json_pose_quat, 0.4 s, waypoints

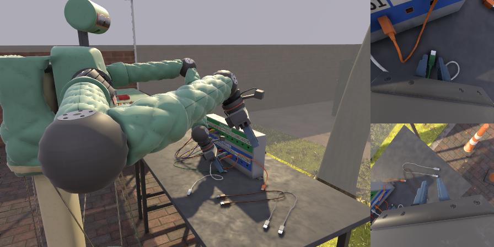R 570 -503 315, 44 -23 -87, -47 -88 0, 24. L 644 -110 23, 45 -24 -86, -46 -89 0, 24. Base. Camera 151 -1140 590, 28 92 -28, 96 -29 -2
{"right": {"position": [0.570, -0.503, 0.315], "rotation": [0.060, 0.938, -0.232, 0.251], "gripper": 0.024}, "left": {"position": [0.644, -0.110, 0.023], "rotation": [0.064, 0.937, -0.227, 0.256], "gripper": 0.024}, "base": [0.000, 0.000, 0.000]}

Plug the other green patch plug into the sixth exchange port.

{"left": {"position": [0.643, -0.110, 0.016], "rotation": [0.063, 0.939, -0.223, 0.256]}}
